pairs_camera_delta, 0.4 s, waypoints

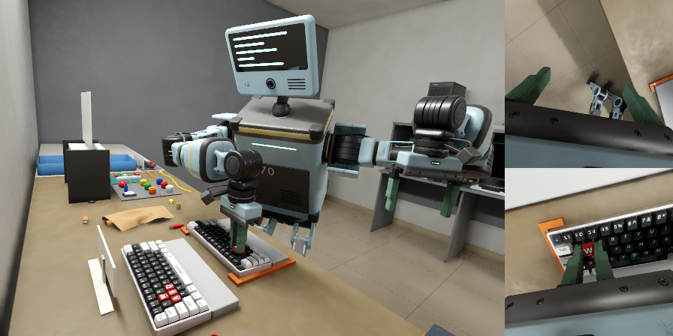R -37 194 646, -8 98 20, -61 -21 77, 17. L 368 90 571, -9 98 19, -99 -10 6, 110. Base. Camera 375, 9 -98 -20

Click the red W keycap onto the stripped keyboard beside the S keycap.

R: position x=-1 y=+10 z=+3 rotation rx=-0.3 ry=+0.3 rz=+0.1 grip=+15 | L: position x=+0 y=+0 z=+0 | base forward=+0 left=+0 turn_left=+0.0
